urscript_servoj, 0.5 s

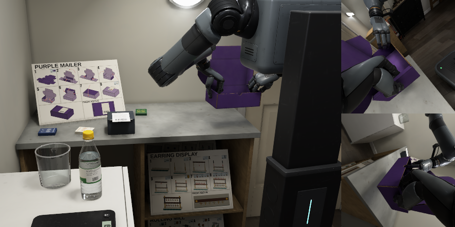R joints -5 57 -35 133 38 -38 -50, 455 -137 1022, 61 -1 -79, 1 100 0, 4, tips 17 38 121, 25 58 123, 6 60 123, -13 57 121. L joints 27 38 -39 108 71 -76 -45, 480 69 1011, 1 6 -100, 8 99 6, 4, tips 17 -33 123, 24 -54 124, 6 -53 124, -13 -51 121. Torso joints 847. Base. Camera -966 691 1457, 91 -26 -33, -27 -96 2
servoj([-0.0814, 0.9871, -0.6040, 2.3166, 0.6694, -0.6645, -0.8801]) # right
rq_move(244) # right
set_thumb([0.017, 0.038, 0.121]) # right
set_index([0.025, 0.058, 0.123]) # right
set_middle([0.006, 0.060, 0.123]) # right
set_ring([-0.013, 0.057, 0.121]) # right
servoj([0.4660, 0.6659, -0.6782, 1.8879, 1.2307, -1.3347, -0.7873]) # left
rq_move(246) # left
set_thumb([0.017, -0.033, 0.123]) # left
set_index([0.024, -0.054, 0.124]) # left
set_middle([0.006, -0.053, 0.124]) # left
set_ring([-0.013, -0.051, 0.121]) # left
set_torso([0.847])
set_base([0.000, 0.000, 0.0000])

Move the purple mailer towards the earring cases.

servoj([-0.0782, 0.9787, -0.6084, 2.3174, 0.6594, -0.6700, -0.8763]) # right
rq_move(255) # right
set_thumb([0.020, 0.062, 0.111]) # right
set_index([0.024, 0.043, 0.117]) # right
set_middle([0.006, 0.057, 0.121]) # right
set_ring([-0.013, 0.057, 0.120]) # right
servoj([0.4646, 0.6662, -0.6761, 1.8897, 1.2345, -1.3329, -0.7894]) # left
rq_move(255) # left
set_thumb([0.019, -0.064, 0.109]) # left
set_index([0.023, -0.038, 0.117]) # left
set_middle([0.006, -0.044, 0.119]) # left
set_ring([-0.013, -0.048, 0.120]) # left
set_base([0.000, 0.000, 0.0397])
